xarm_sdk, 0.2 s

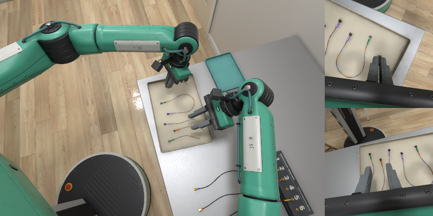R 577 -203 93, -58 46 -67, 61 79 0, 30. L 643 -38 72, -30 9 -95, 38 92 -3, 4. Camera 401 -262 685, 23 27 -93, 65 -76 -6
right.set_servo_cartesian([577.2, -202.6, 92.5, 179.8, -47.9, 142.2])
right.set_gripper_position(232)
left.set_servo_cartesian([643.0, -38.0, 72.1, -178.2, -17.9, 157.1])
left.set_gripper_position(28)

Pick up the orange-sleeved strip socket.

right.set_servo_cartesian([577.6, -202.6, 92.2, 179.9, -47.9, 142.1])
left.set_servo_cartesian([641.2, -39.5, 86.5, -174.7, -17.0, 165.2])
left.set_gripper_position(0)
